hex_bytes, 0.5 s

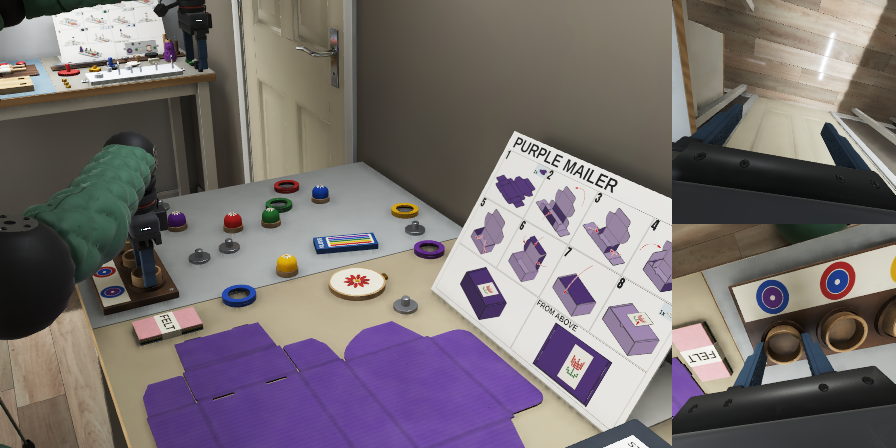R -337 609 1100, 0 100 0, -44 0 90, 49. L -363 414 1862, 0 100 0, -44 0 90, 110. Base. Camera 647, -1 43 90, 100 1 0

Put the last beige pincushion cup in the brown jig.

7FF7FD8258008008006E6800800800800800800000800800800
